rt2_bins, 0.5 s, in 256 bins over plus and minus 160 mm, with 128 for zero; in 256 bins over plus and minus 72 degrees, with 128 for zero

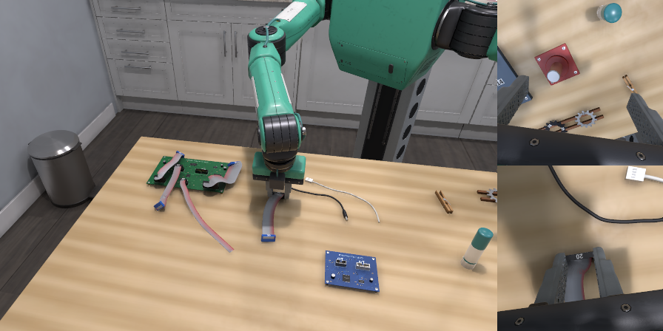R 666 95 21, -22 -14 -97, -57 82 1, 29. L 464 523 188, 0 0 -100, 0 -100 0, 110. Camera 1176 502 603, -56 -56 -61, -70 71 -1

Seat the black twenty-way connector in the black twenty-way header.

0 131 129 127 146 103 125 196 128 128 128 128 128 128 0
